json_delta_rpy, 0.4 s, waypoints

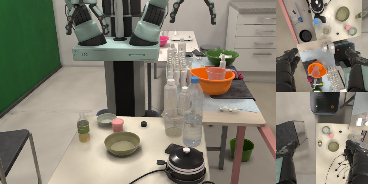R 530 -50 474, 2 2 -100, 3 100 2, 152, tips 0 -88 177, 15 86 179, -15 86 179. L 539 418 523, 0 0 -100, -15 -99 0, 151, tips 0 88 177, 15 -86 178, -15 -86 178. Camera 1835 325 737, -91 -11 -39, -11 99 -3

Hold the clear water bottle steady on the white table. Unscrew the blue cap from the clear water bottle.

{"right": {"position": {"x": 7.2, "y": 57.6, "z": -32.5}, "rotation": {"roll": 11.1, "pitch": -4.0, "yaw": -11.0}, "grip": 0.81, "thumb": {"thumb_x": 0.0, "thumb_y": 13.7, "thumb_z": -0.9}, "index": {"index_x": 0.0, "index_y": -17.0, "index_z": -1.0}, "middle": {"middle_x": 0.0, "middle_y": -17.0, "middle_z": -1.0}}, "left": {"position": {"x": 26.0, "y": 2.6, "z": -18.0}, "rotation": {"roll": -0.1, "pitch": 0.1, "yaw": -31.0}, "grip": 0.81, "thumb": {"thumb_x": 0.0, "thumb_y": -13.7, "thumb_z": 0.1}, "index": {"index_x": 0.0, "index_y": 16.7, "index_z": 0.0}, "middle": {"middle_x": 0.0, "middle_y": 16.7, "middle_z": 0.0}}}
